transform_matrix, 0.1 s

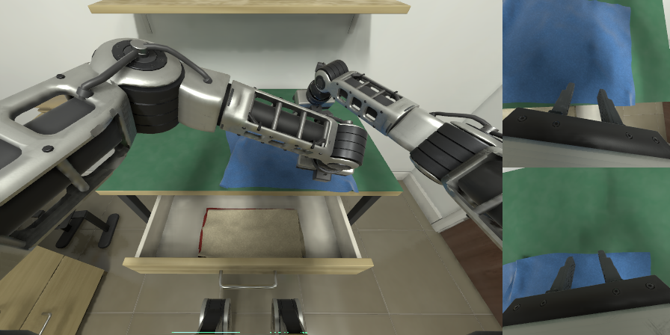R 690 -181 873, 53 6 -85, 11 -99 -1, 43. L 440 -170 873, 52 -12 -85, -22 -98 0, 43. Base. Head 0 50. Camera 117 0 1256, 64 0 -77, 0 -100 0
right matrix: 0.842 0.111 0.528 0.690 0.091 -0.994 0.064 -0.181 0.532 -0.006 -0.847 0.873; gripper: 0.043
left matrix: 0.828 -0.222 0.515 0.440 -0.189 -0.975 -0.117 -0.170 0.528 -0.001 -0.849 0.873; gripper: 0.043
base: 0.000 0.000 0.000
head: 0.002 0.872

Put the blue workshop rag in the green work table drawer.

right matrix: 0.842 0.111 0.528 0.690 0.091 -0.994 0.064 -0.182 0.532 -0.006 -0.847 0.860
left matrix: 0.828 -0.222 0.515 0.440 -0.189 -0.975 -0.117 -0.170 0.528 -0.001 -0.849 0.859
